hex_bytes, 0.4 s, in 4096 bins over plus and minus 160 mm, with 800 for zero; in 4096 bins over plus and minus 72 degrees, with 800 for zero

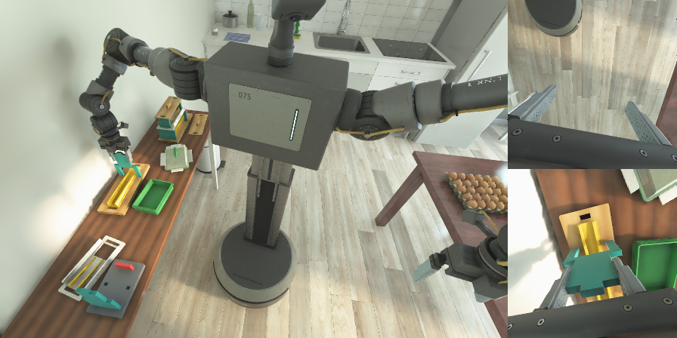R -568 792 791, 0 100 -1, 100 0 -7, 63. L 435 503 165, 0 100 0, 95 0 -31, 110. Base. Camera 936, 4 72 69, 100 -5 0

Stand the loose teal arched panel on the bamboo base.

7FE7FD88D80080080085B800800800800800800000800800800
